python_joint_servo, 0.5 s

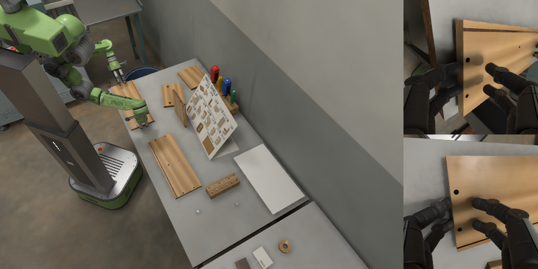R joints 78 -55 62 73 55 -114 -90, 187 -334 29, 24 28 -93, 61 70 37, 26, tips 18 -33 147, 18 9 143, -18 9 143, -18 -33 147. L joints -16 18 33 17 71 -108 92, 433 -56 39, -43 -49 -76, -49 -57 65, 32, tips 18 28 147, 18 -20 145, -18 -21 145, -18 28 147. Torso joints 785. Base. Camera -666 -1064 1389, 54 20 -82, 35 -94 0
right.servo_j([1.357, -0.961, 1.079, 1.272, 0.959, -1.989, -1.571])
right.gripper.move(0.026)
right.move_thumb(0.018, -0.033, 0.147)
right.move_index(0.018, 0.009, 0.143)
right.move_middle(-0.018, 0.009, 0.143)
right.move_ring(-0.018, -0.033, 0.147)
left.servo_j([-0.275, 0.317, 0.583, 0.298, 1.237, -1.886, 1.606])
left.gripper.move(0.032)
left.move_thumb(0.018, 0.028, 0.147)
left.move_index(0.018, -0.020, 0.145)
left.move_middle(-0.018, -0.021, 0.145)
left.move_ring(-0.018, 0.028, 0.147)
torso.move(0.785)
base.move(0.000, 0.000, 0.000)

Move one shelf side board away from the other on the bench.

right.servo_j([1.428, -0.953, 1.112, 1.243, 1.014, -2.077, -1.582])
right.gripper.move(0.027)
right.move_thumb(0.018, -0.023, 0.146)
right.move_index(0.018, 0.020, 0.146)
right.move_middle(-0.018, 0.020, 0.146)
right.move_ring(-0.018, -0.023, 0.146)
left.servo_j([-0.249, 0.330, 0.604, 0.264, 1.284, -1.939, 1.615])
left.gripper.move(0.017)
left.move_index(0.018, -0.006, 0.141)
left.move_middle(-0.018, -0.004, 0.140)
